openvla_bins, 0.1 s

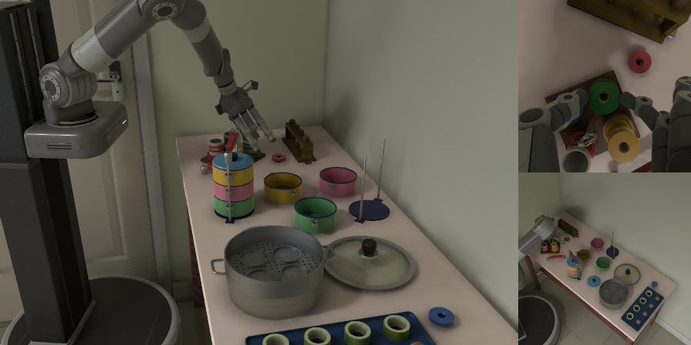R -36 -131 1731, 34 74 57, 52 36 -78, 46, tips 0 -36 176, 30 106 172, 0 33 178, -30 96 176. Base. Camera 707, -1 -91 -43

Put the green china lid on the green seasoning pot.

128 127 128 128 128 128 86 128 127 128 128 128 128 128 129 128 128 128 128 128 128 128
